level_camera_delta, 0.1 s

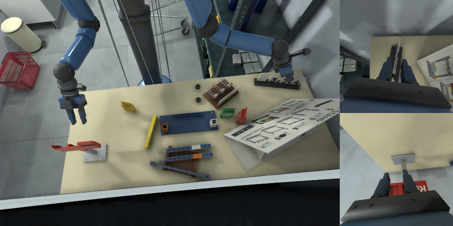R -462 712 267, -1 74 -67, 100 7 7, 36. L 570 765 509, 63 77 -10, -16 0 -99, 28. Base. Camera 848, -5 92 38, 100 6 0

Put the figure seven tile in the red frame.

R500500500 L500503500 B500500500
